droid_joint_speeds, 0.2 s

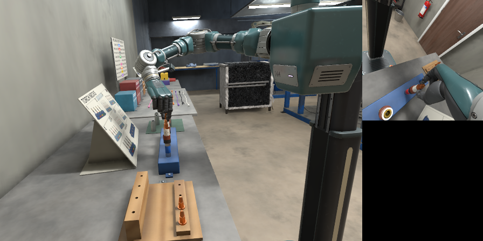R joints 100 48 -111 94 -47 69 94, 477 -121 962, 1 0 -100, -47 88 0, 7, tips 16 32 125, 15 63 126, 7 45 63, -11 43 56, -22 42 51. Torso joints 701. Base. Camera 471 667 1180, -6 -96 -29, -100 8 -5

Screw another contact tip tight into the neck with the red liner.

[-0.13, -0.60, 0.12, -0.54, -0.10, 1.17, -1.47, 0.90, 0.000, 0.000, 0.000, 0.000, 0.000, 0.000, 0.000, 0.000, 0.000, 0.000, 0.000, 0.000, 0.000, 0.000, 0.000, -0.002, 0.000, 0.000, 0.00]
